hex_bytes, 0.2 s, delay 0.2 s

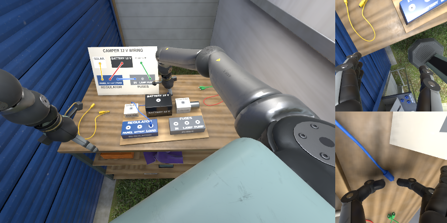R 13 657 683, 11 96 24, -24 -20 95, 23, tips 0 -21 129, 23 103 129, 0 19 131, -23 103 129. L -331 462 222, -9 99 14, 89 15 -44, 126, tips 0 76 145, 23 -74 147, 0 -74 147, -23 -74 147. Base. Head -31 52. Camera 682, 0 79 61, 100 0 0

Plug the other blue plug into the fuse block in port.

8167EE861800800800D13800800800800800800800800800800800800800800800800800800000800800800800800800800800800800800800800800800800800
